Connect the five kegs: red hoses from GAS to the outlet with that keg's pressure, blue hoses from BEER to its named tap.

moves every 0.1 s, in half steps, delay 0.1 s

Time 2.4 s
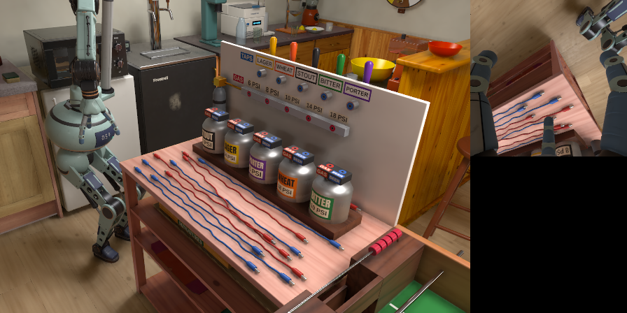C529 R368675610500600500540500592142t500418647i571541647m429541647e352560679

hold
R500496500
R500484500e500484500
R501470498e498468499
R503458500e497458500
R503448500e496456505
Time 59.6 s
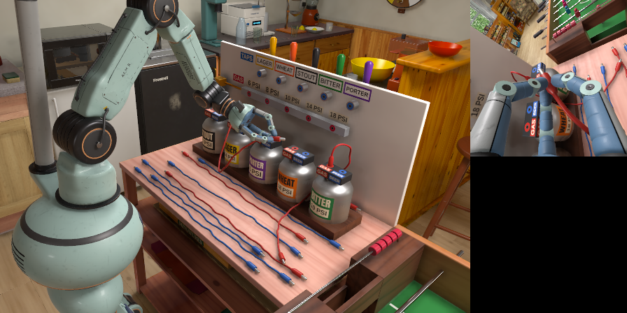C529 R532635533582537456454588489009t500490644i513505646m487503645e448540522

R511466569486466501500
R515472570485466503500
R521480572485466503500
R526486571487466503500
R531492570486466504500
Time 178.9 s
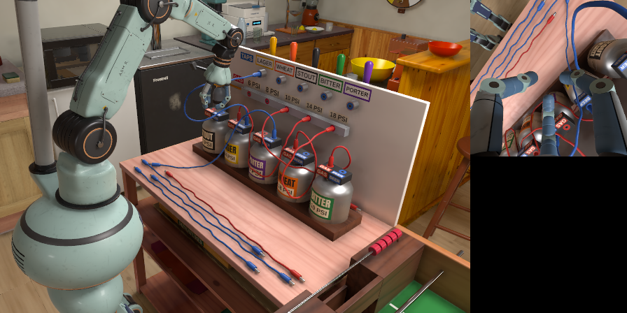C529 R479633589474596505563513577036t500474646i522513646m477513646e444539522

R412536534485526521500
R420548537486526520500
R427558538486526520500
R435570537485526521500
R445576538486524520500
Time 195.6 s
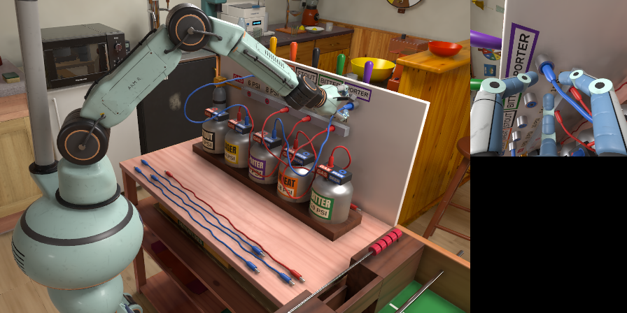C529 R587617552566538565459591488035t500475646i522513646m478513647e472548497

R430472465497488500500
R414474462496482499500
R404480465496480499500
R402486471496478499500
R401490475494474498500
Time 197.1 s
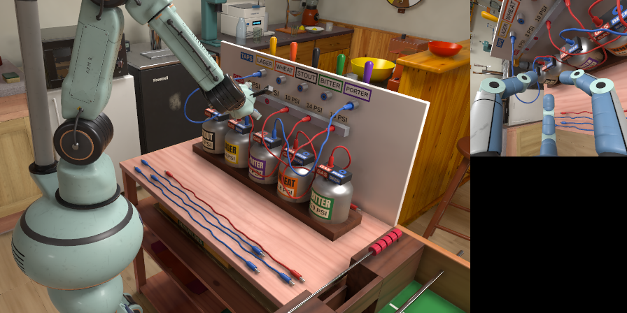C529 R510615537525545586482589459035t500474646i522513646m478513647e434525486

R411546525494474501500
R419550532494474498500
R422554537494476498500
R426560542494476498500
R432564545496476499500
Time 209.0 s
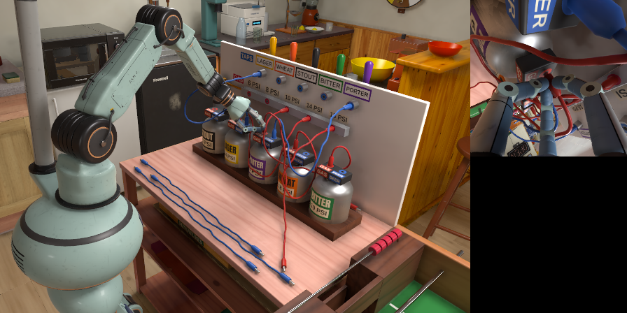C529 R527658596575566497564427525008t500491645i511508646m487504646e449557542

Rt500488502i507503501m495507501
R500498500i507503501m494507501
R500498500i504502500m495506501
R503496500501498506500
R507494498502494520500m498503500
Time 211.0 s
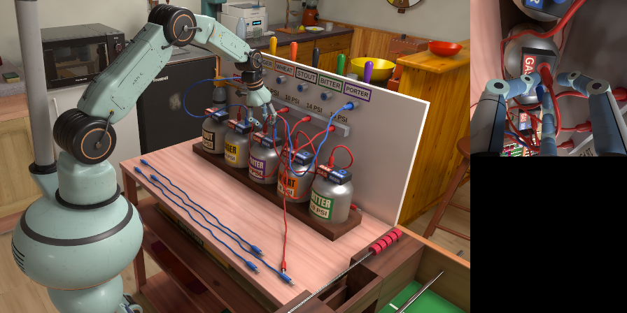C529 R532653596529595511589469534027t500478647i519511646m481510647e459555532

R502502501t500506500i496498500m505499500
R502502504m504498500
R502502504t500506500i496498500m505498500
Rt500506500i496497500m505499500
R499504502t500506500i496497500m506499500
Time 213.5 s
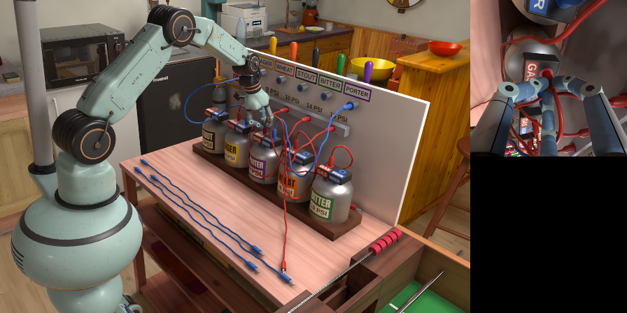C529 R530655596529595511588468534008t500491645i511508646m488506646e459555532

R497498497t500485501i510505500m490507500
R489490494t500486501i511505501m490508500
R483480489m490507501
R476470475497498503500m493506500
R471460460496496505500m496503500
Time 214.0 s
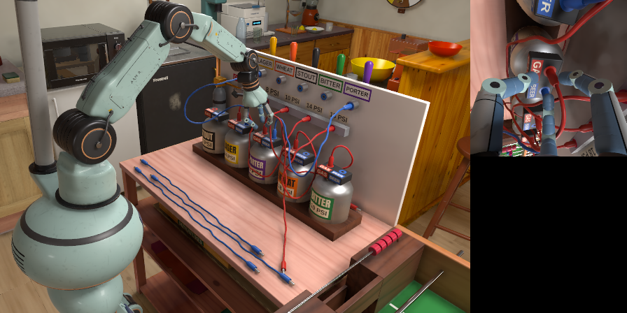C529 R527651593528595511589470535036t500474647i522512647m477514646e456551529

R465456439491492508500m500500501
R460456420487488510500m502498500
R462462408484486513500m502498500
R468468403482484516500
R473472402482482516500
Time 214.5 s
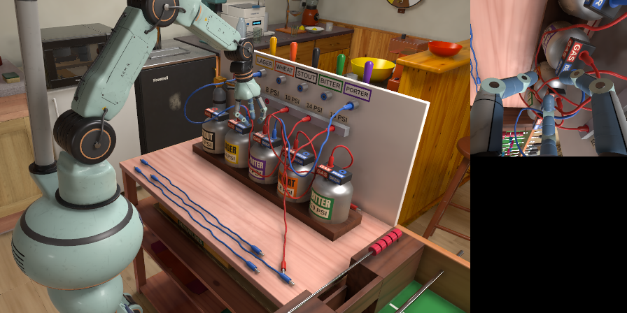C529 R517640571519598502586482548036t500474647i522513647m477513647e449538517

R474478400480484515500
R475480399480484515500
R476482397480484515500
R479486397482484516500
R482490394482484516500
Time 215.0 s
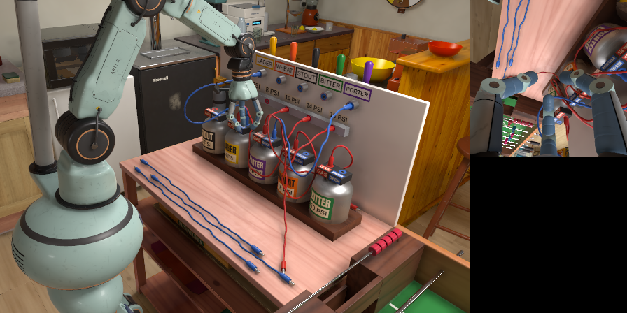C529 R510634544507599488578502562036t500474647i522513647m477513646e443531506

R483496395480484515500
R486502395480484515500
R492510394480484515500
R495518394480484515500
R499528398480484515500
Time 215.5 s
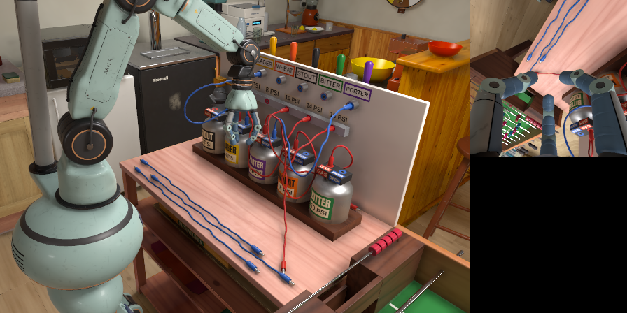C529 R507635518498597474567520571036t500474647i522513647m477513646e442529500

R507540401481482513500
R513552409481482513500
R519562417481484513500
R527574426480484515500
R534580437481484513500
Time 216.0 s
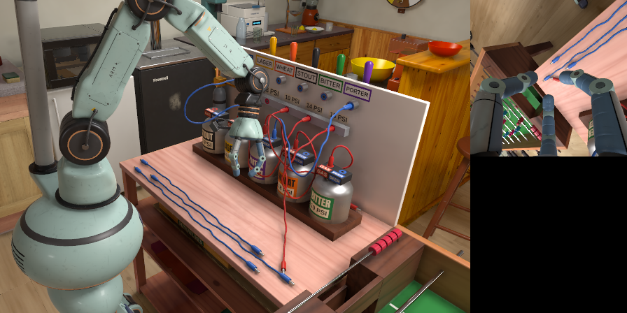C529 R510648492491590458552540575036t500474647i522513647m477513646e451533498

R536588447481482513500
R540592455481482513500
R543592461481482513500
R547594466483482512500
R549596473483482512500
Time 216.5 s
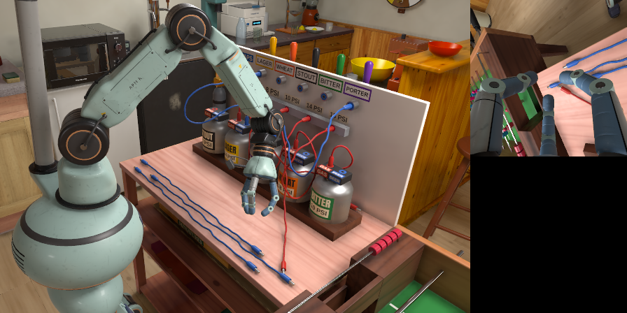C529 R520672479487580442533559574036t500474647i522513647m477513646e473550501

R554596479483482512500
R557594490483482512500
R558590499483484512500
R555578506485486508500
R548562511488488505500
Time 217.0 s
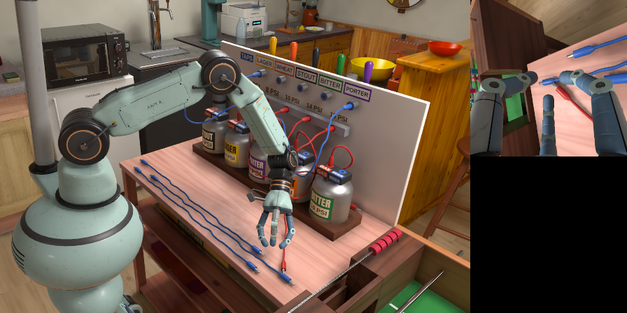C529 R536698475488567427513574566036t500474647i522513647m477513646e493585507

R535542514492490504500
R525528513496494502500
R514514509
hold
hold
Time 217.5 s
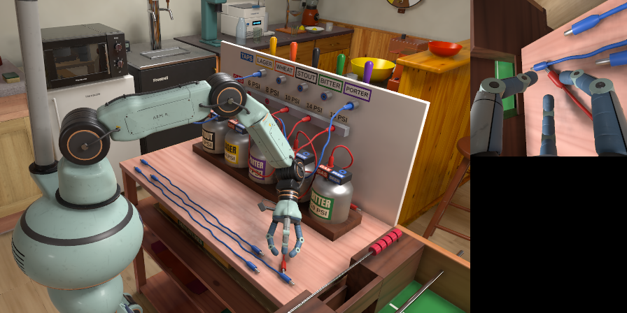C529 R541704477490564424509577564036t500474647i522513647m477513646e495595509

hold
hold
R499514486500496500500t500505500i495498500m504498500
R498528475
R498532480500496500500i496498500m504498500
R501526496500498500500t500503499i496497498m504498498
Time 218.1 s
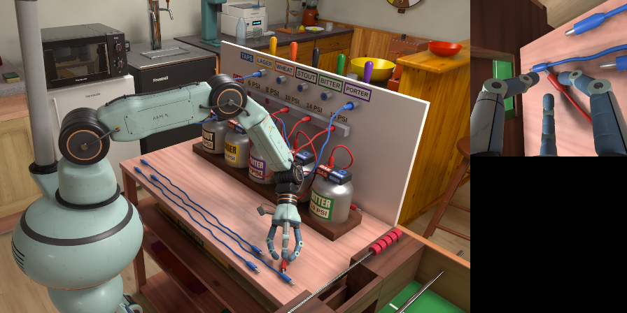C529 R541708474491564424507577564028t500478647i519511647m480511647e496598508

R500524500t500508497i489494495m511494495
R500520500t500500501i500500501m501500500
R500512500t500498501i503502502
Ri504505503m496505504
Ri505507503m496506504
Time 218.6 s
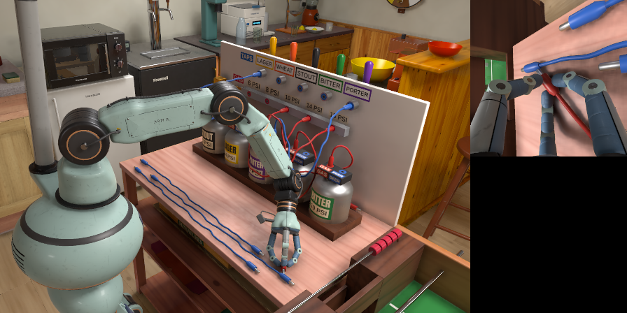C529 R541712474492564424507577564018t500481646i515505645m485506644e497601508

Ri505508503m495507504
Ri506509503m494508504
Rt500505500i503507503m496506503
Ri502505502m498505502
Rt500505500i502504502m498504502
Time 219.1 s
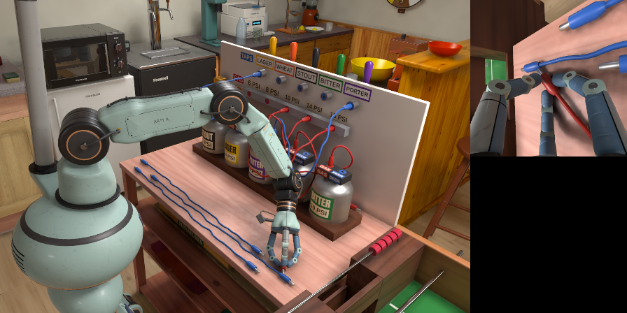C529 R541712474492564424507577564018t500482647i515505645m485506645e497601508

R500508497t500501500i499503501m501503501
Rt500504497i493500498m506500498
Rt500510494i487496494m513496494
Rt500513493i483494491m517494491
hold
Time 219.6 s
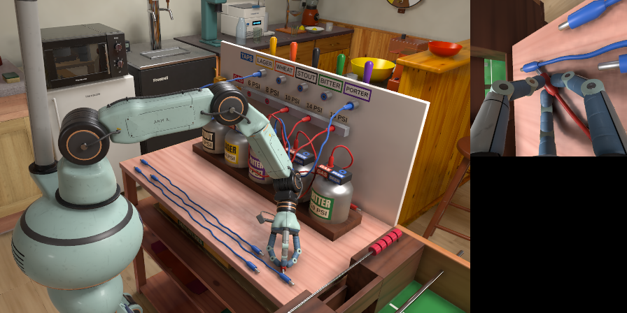C529 R541713474492564424507577564011t500487645i514503644m487504644e497601508

Rt500510495
R500506500
R500504500
R498498499i484496492
R498492499
R493484496500498500500
R485474493500496500500t500508496i484495491
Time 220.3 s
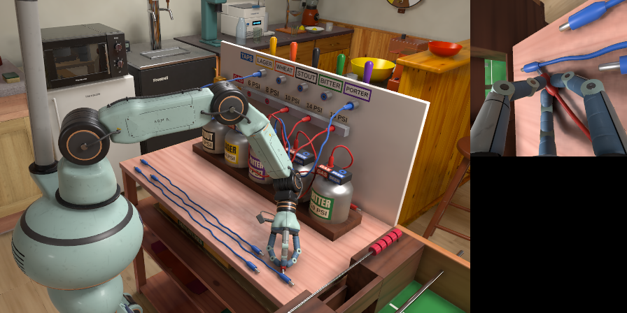C529 R541712474492564424507577564010t500488644i513504644m487504644e497600508

R476458488500494500500m516495491
R466446487500488500500
R455428494500480500500t500507496i483495491
R446414502500474500500
R442410514499472502500
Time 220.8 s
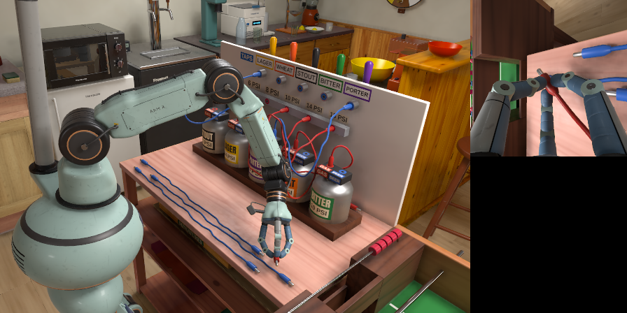C529 R534699471500564424500576564010t500488644i513504644m487504644e492582508

R442410522499472502500t500507497m517495491
R445412532499472502500
R445412538498472499500
R446416543498474499500
R448418547499472502500
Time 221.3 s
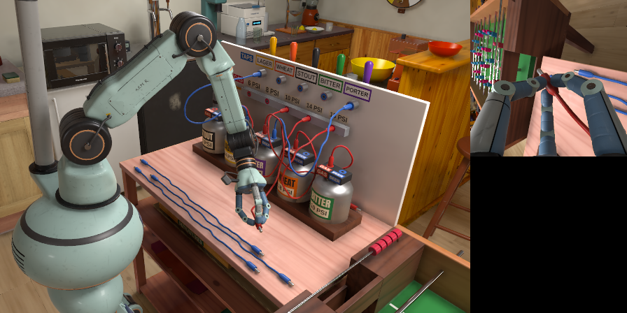C529 R519674478522564426483577562010t500488644i513504644m487504644e473554511

R449420551499472502500i483495490
R451422556499472502500
R453424563500472500500
R456428565500472500500
R460432570497472500500t500506497i482495490
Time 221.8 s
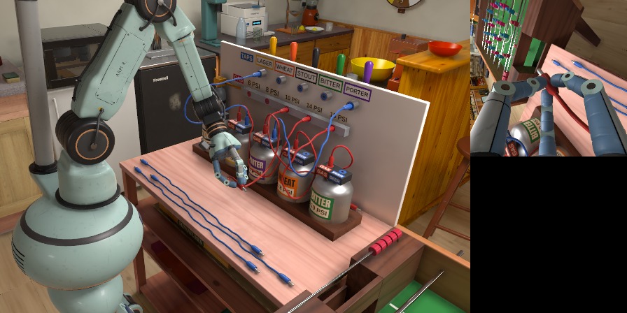C529 R505652494541564435467577555010t500488644i513504644m487504644e447534510

R463434579498472499500
R467438584500472500500m517495490
R473446579500474500500
R486468548500484500500
R496490517
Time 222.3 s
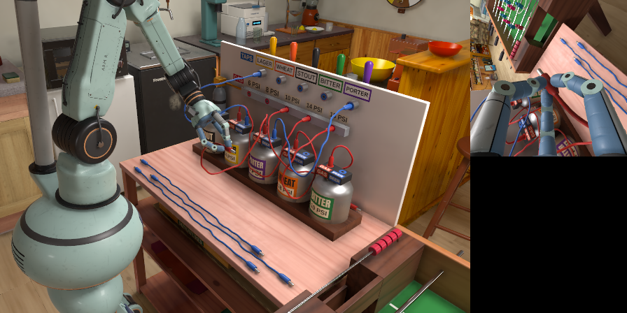C529 R495634516559563449454578543010t500488644i513504644m487504644e427526503

R500500503
Rm518495490
hold
Rt500505497
R498494514500496500500
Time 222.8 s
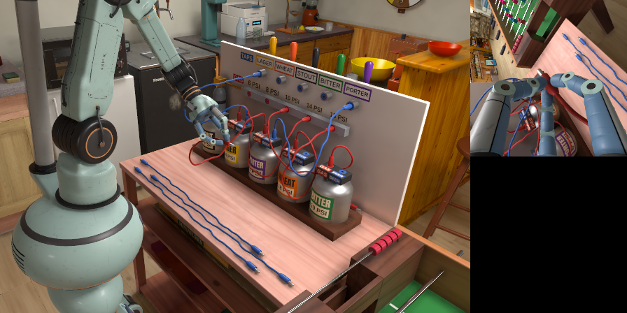C529 R495633517559563449453578542010t500488644i513504644m487505644e427526503

R491476552500484500500
R484460585500474500500
R482458597500472500500t500505498
R486464601500470500500i481496490
R492472603500470500500
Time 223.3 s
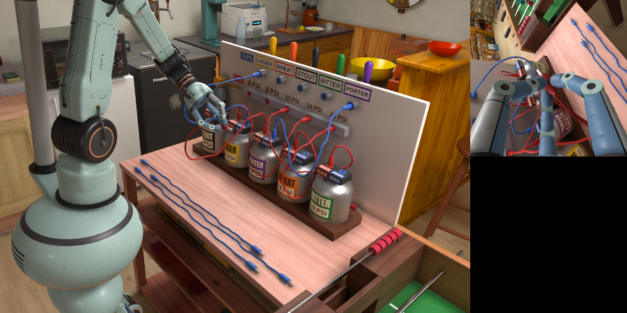C529 R492625536567563461446578533010t500488644i513504644m487505644e423525503

R497476604500470500500
R500478607500470500500
R501482605500470500500
R504486605500470500500
R505488606501470498500
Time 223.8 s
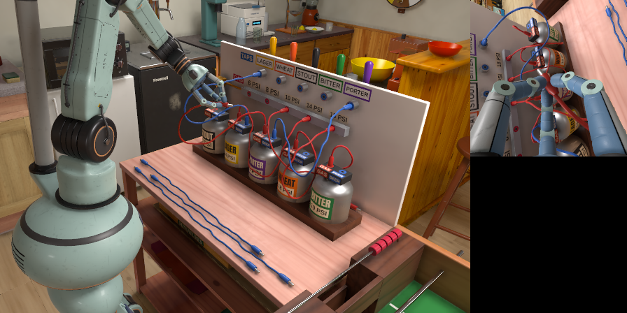C529 R491619565575563481439578516010t500488644i513504644m487505644e423527511

R507488604501470498500i481495489
R507488607500468500500
R508488606500470500500
R511490605501470498500i481496489
R513490607501468498500
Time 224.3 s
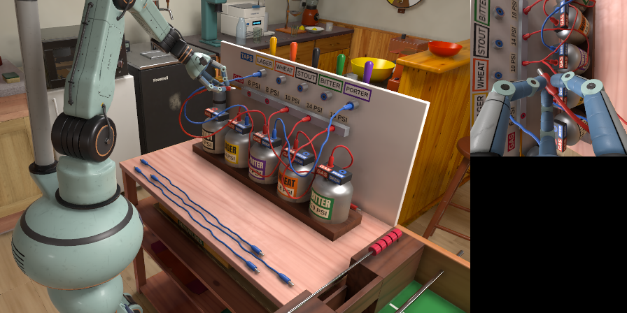C529 R493616595578563502437578499010t500488644i513504644m487504644e425532522

R513492607501468498500t500504498
R517494605501470498500m519495489
R522498604500470500500
R526506603502470501500
R532520597503468500500
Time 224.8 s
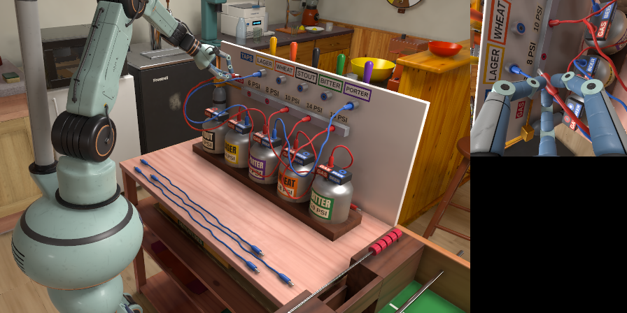C529 R497615625575562523441578481010t500488645i513504644m487505644e429541534

R536544585501468498500
R533566569501470498500
R529586553501470498500
R525592536500472500500t500510495i483494492m516494492
R519584524502478501500
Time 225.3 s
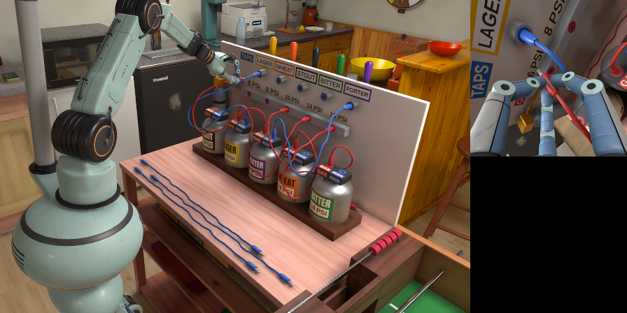C529 R505631645566562543449579465010t500488645i513504644m487504644e438553545

R513570513502484501500
R511552506500490500500t500510495i483494491m517493491
R507534504
hold
R500504500i482493490
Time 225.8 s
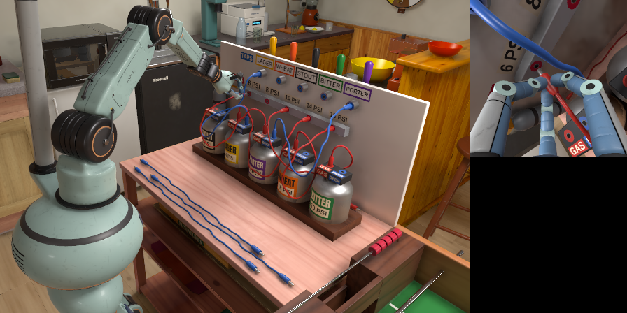C529 R507645648561562550452578460009t500490644i513504645m487505645e441559548

hold
Rm518493490
hold
hold
R504500501502496501500
R507500504502494501500
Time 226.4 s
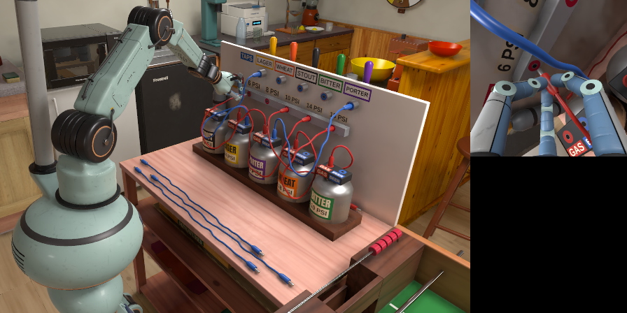C529 R507645648560562551453579460009t500490644i513504645m487505645e442559548

R509500505500494500500
R508500506500494500500
hold
R503498503
R506500505
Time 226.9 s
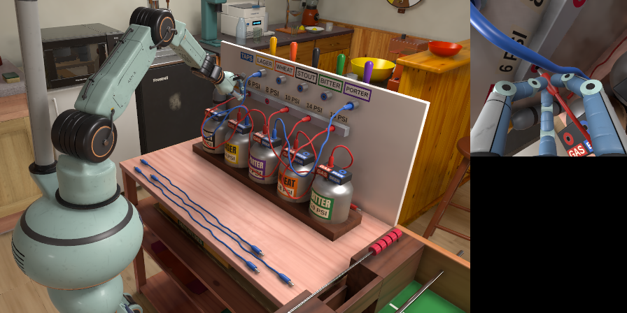C529 R509645649558562553454578458009t500490644i513504645m487505645e443559548

R511500506
R514500509
R514500512
R514500512
R514498512t500509495
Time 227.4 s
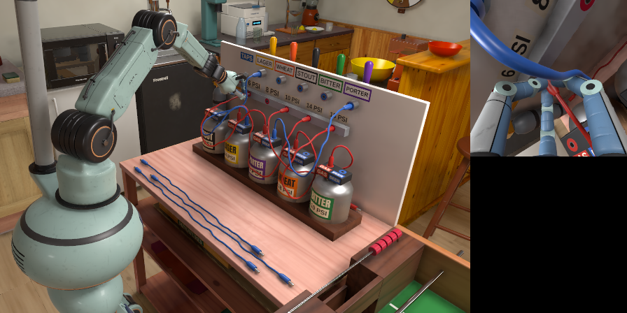C529 R511645651558562553454578458009t500490644i513505645m487505645e444562549

R512500510
hold
hold
hold
R504500501
R500500500t500503498i488495494m512495494
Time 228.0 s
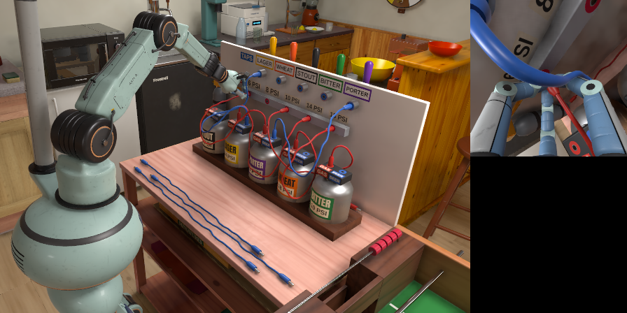C529 R512645652558562553454578458009t500491644i513505645m487505645e445563550

R500500500t500494501i498501499m502501499
Rt500488502i505505501m495505501
R500500500t500488503i506506502m495506502
R498502499500500497500t500492502i506506501m495506501
R494506495499500486500t500497501i505504501m497503501
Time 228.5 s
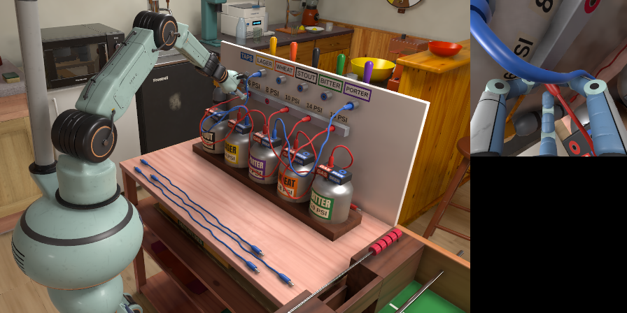C529 R512645652558562553454579459024t500479646i517509646m482510646e444562549

R489508494498502475500i503503501m499500500
R487508497500500469500
R485508496501500467500m501499500
R487510494500500469500
R487508494500500472500i499500500
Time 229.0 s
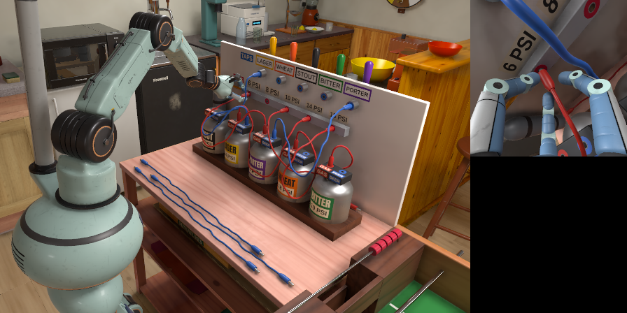C529 R509647650573544552477588458030t500478647i521513647m481511647e440564553

R491504498500500482500
Ri499499499
Ri499499499
hold
Ri499499500
Rt500505500i496498500m505498500
R500502497
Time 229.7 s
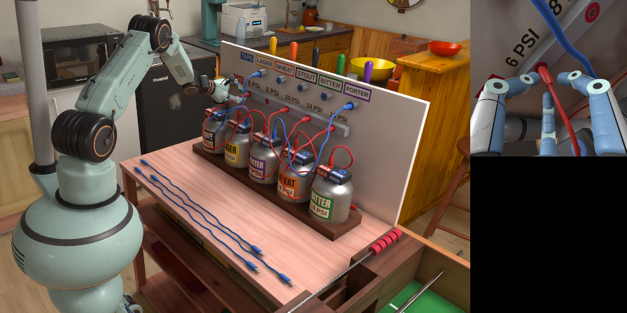C529 R508647649577538552484589458028t500478647i519511646m481511647e439566554

R501504496t500505500i496498500m505497500
Rt500505500i496498500m505497500
Rt500505500i496498500m505497500
Rt500505500i496498500m505497500
R502502501t500499500i496498501m505497500
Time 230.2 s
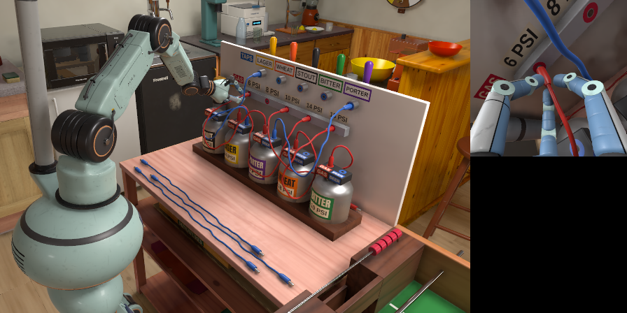C529 R508647649577538552484589458012t500485647i513508646m489507647e439565554

R503500503i496498500m505497499
Ri496497500m506496499
R506498505i495497499m506496499
R511496509501500498500m502499499
R514496512t500502499i497499499m503498498
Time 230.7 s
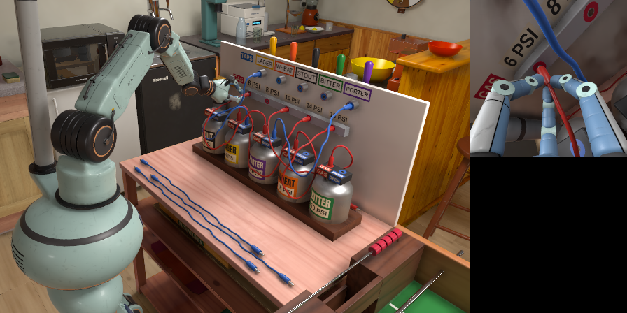C529 R508647649577538552484589458008t500484647i510505647m492505648e439566554

R518496513t500507497i491495495m510494494
R520496514
R521496515
R523496516
R523498516
